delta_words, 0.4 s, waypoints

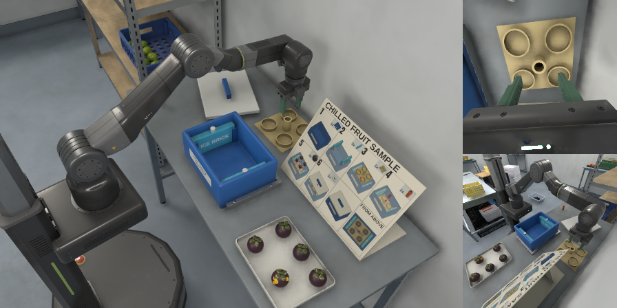R 218 1011 1145, 0 100 0, 85 0 53, 60. Base. Camera 1130, 0 74 67, 100 0 0

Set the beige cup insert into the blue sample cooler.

R left 5 down 76 away 3 ccw 1 B500500500
